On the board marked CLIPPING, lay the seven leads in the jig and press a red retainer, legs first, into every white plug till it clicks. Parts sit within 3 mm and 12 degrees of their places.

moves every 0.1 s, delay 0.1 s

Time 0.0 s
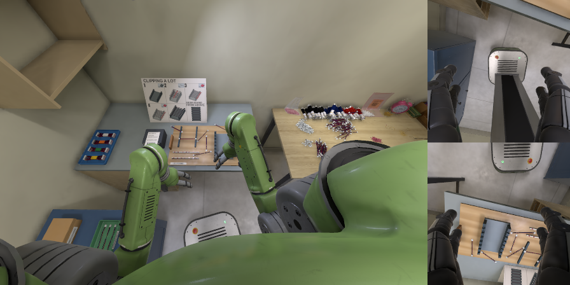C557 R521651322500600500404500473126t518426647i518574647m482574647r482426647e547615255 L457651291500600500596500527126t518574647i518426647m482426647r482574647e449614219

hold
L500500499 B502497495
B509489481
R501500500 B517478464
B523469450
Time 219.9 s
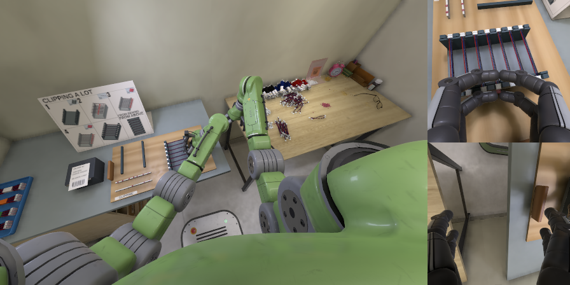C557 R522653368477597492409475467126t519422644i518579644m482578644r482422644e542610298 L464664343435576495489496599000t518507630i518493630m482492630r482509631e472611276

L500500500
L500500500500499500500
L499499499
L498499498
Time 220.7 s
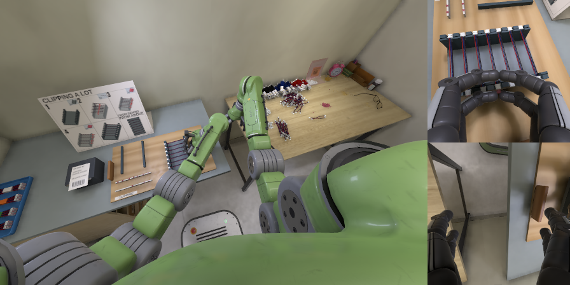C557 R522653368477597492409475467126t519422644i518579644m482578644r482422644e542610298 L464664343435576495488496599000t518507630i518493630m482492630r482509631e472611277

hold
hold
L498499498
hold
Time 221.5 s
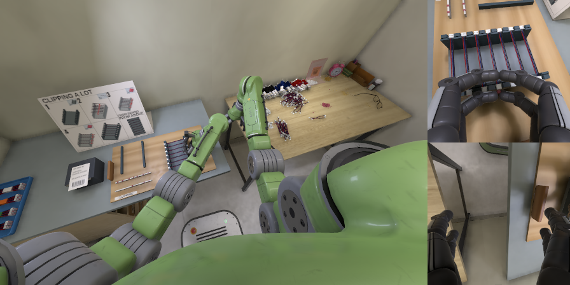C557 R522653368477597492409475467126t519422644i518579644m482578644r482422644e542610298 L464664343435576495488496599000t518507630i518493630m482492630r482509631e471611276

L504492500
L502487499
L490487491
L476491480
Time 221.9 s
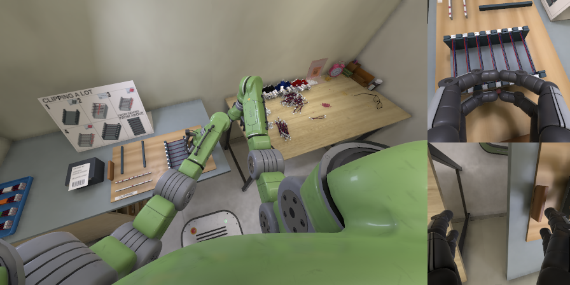C557 R522653368477597492409475467126t519422644i518579644m482578644r482422644e542610298 L466661343435576495488496599000t518507630i518493630m482492630r482509631e472609277

L464495473500499499500
L458498469500498498500
L457500468500496497500
L457501468500495497500
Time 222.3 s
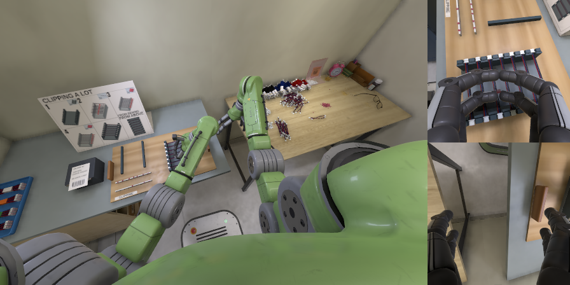C557 R522653368477597492409475467126t519422644i518579644m482578644r482422644e542610298 L452659333437577495487496599000t518507630i518493630m482492630r482509631e463612264

L458504469500495496500
L458507469500495496500
L458509469500495496500
L458511468500495496500
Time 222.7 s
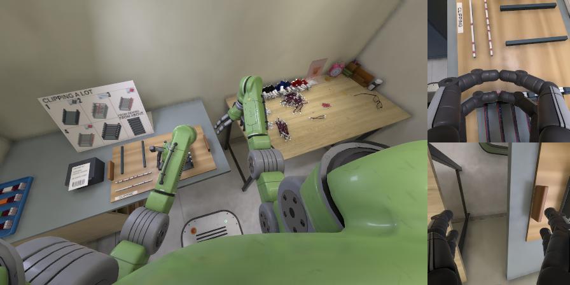C557 R522653368477597492409475467126t519422644i518579644m482578644r482422644e542610298 L435661320443581492480496598000t518507630i518493630m482492630r482509631e454616250

L458513468499494496500
L460513470499494496500
R500499499 L464512473500495496500
L469511476500495496500
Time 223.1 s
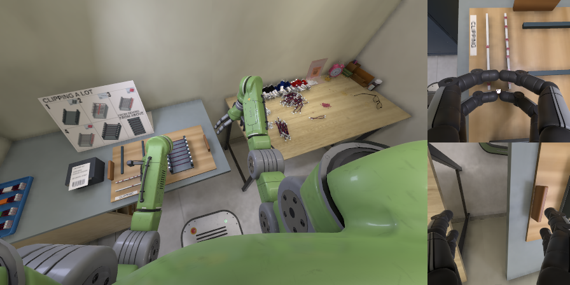C557 R522653368477597492409475467126t519422644i518579644m482578644r482422644e542610299 L417666306450585487472498596000t518507630i518493630m482492630r482509631e450620238

L477509482499496497500
L485507488
L492504494500499500500
hold
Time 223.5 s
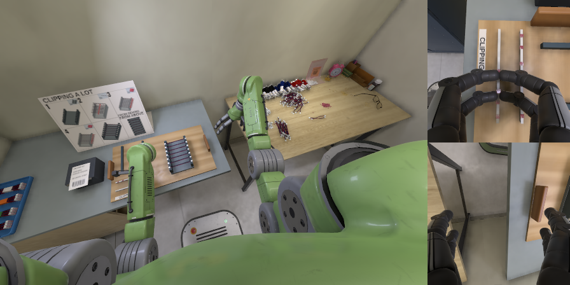C557 R522653368477597492409475467126t519422644i518579644m482578644r482422644e542610299 L407671298455588484467500594000t518507630i518493630m482492630r482509631e450622233

hold
L500500499
hold
L500501499
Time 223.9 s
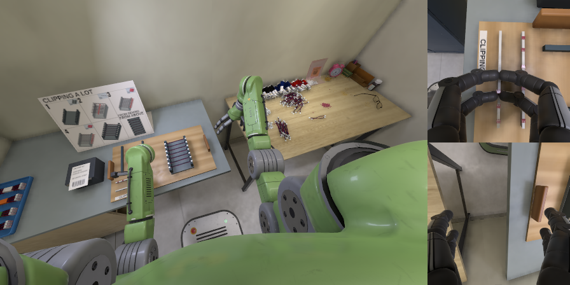C557 R522653368477597492409475467126t519422644i518579644m482578644r482422644e542610298 L406671298455588484467500594000t518507630i518493630m482492630r482509631e450622233

L500502500
L500503500
L500503499
hold
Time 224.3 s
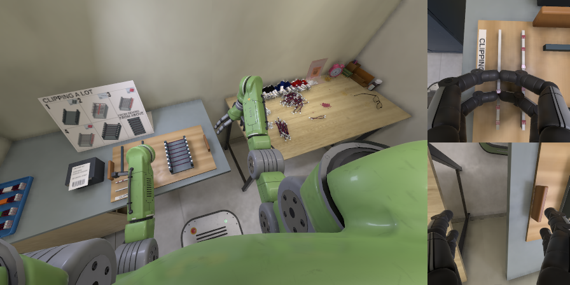C557 R522653368477597492409476467126t519422644i518579644m482578644r482422644e542610298 L406672298455588484466500594000t518507630i518493630m482492630r482509631e450622233

hold
hold
hold
Lt500501499i500500499m500502499r500498498
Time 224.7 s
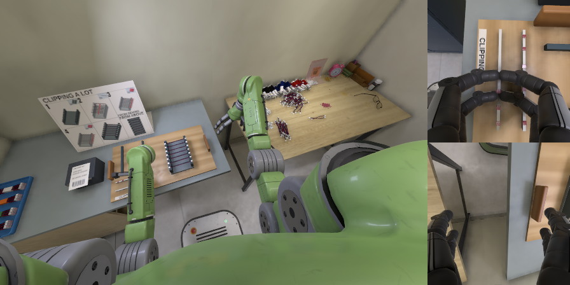C557 R522653368477597492409475467126t519422644i518579644m482578644r482422644e542610298 L406673298455588484466500594000t518507630i518493630m482491630r482509631e450623233

Lt500504500i500497500m500499500r500501499
L500499500t500505500i500495500m500497500r500503499
L501496499t500504501i500495501m500496500r500504500
L502494499
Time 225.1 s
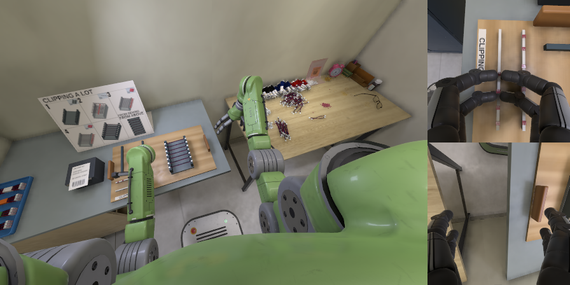C557 R522653368477597492409475467126t519422644i518579644m482578644r482422644e542610298 L406672298455588484466500594005t518511630i518490630m482490630r482510630e450622233

L501495499
hold
hold
hold
L500501499
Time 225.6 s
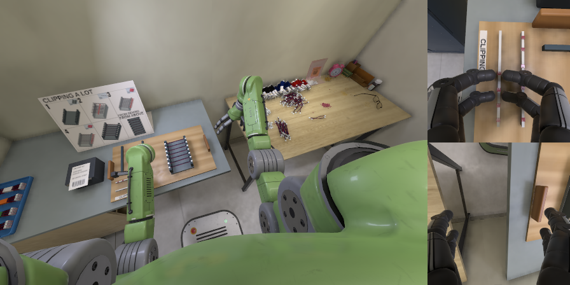C557 R522653368477597492409475467126t519422644i518579644m482578644r482422644e542610298 L406671298455588484466500594008t518512631i518488630m482487630r482513631e450622233

L500503499
L500504499
L500503499
hold
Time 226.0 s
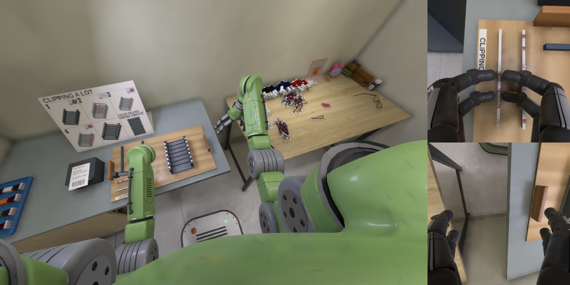C557 R522653368477597492409475467126t519422644i518579644m482578644r482422644e542610298 L406672298455588484466500594008t518512631i518488630m482487630r482513631e450622233

L500500500
hold
L500500499
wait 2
Lt500494500i500505500m500505500r500495500
